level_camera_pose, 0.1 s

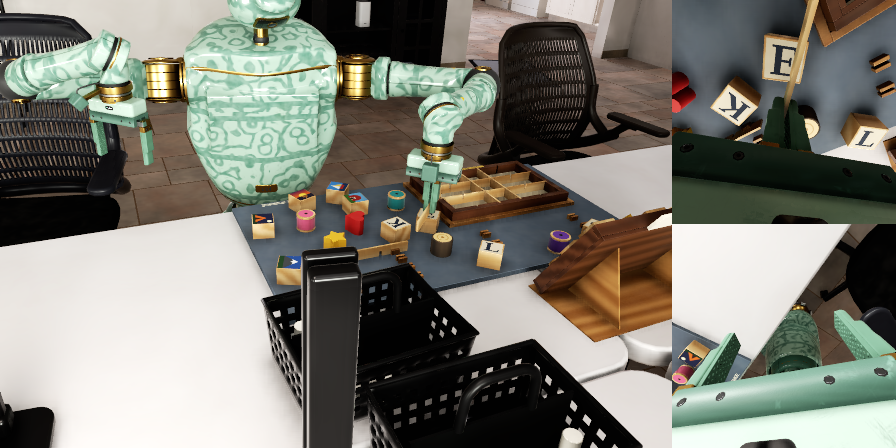R -435 487 1149, 0 100 -1, -93 0 38, 110. L 223 591 1139, 0 100 -1, 92 0 -39, 3. Base. Camera 681, 1 49 87, 100 -3 0
R391622537500600499407500538110 L556648535500600499592500461003 B500500500

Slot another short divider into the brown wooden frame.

L563648550500600500599500487000
